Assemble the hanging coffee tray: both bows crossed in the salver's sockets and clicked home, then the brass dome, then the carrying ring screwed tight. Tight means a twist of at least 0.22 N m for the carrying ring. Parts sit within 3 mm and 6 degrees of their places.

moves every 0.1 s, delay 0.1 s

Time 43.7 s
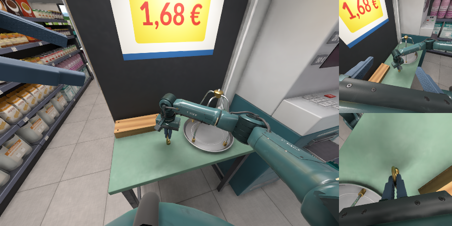C538 R498619354499600501404499529007e564569317 L459515307561545566556534425110e376547273

R505473503
R510462505
R517454507
R522451508
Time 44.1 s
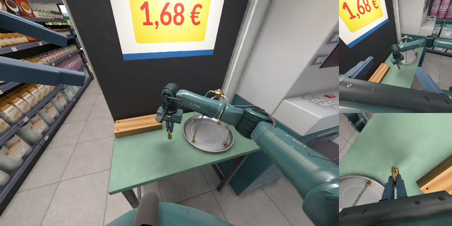C538 R501607355499600501404499529007e566565319 L459515307561545566556534425110e376547273

R525450508e519463503
R524450506e519454502
R523449504e518454499 Le500500500
R522448503e515456496
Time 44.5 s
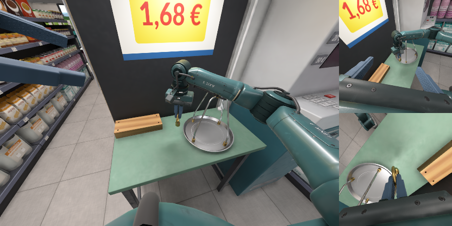C538 R511586358499600501404499529007e574550320 L459515307561545566556534425110e376547273

R523449503e514455493
R525450505e512456491
R529452507e513459488
R533457509e512464487
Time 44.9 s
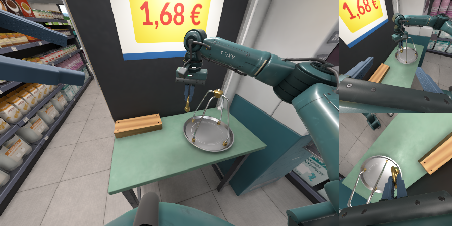C538 R523562360499600501404499529007e581527315 L459515307561545566556534425110e377547273

R538463513e512471486
R542468516e510477488
R545475518e509482489
R546481520e507488492
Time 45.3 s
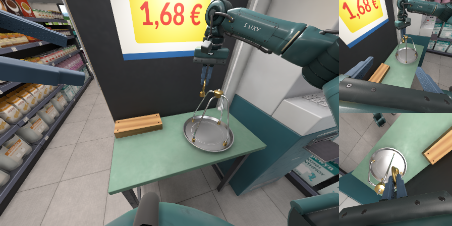C538 R538549365499600500404499529007e585518311 L459515307561545566556534425110e377547273

R543488520e504495496
R538494518
R526499512
R514501507
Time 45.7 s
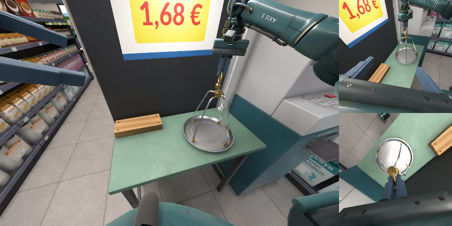C538 R556544372499600500404499529007e587515309 L459515307561545566556534425110e377547273

R505502503
hold
R500500500
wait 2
R500501499
R500503499500500501500
